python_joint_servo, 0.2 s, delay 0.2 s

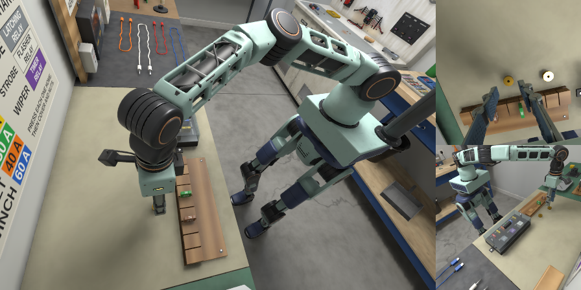R joints 19 78 72 56 -69 83 -139, 678 80 947, -2 0 -100, -13 -99 0, 46. Torso joints 421. Base. Camera 722 289 1445, -40 -50 -77, -90 38 21
arm.servo_j([0.332, 1.357, 1.253, 0.971, -1.197, 1.455, -2.432])
arm.gripper.move(0.046)
torso.move(0.421)
base.move(0.000, 0.000, 0.000)

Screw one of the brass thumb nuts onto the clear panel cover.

arm.servo_j([0.328, 1.377, 1.238, 0.964, -1.203, 1.431, -2.436])
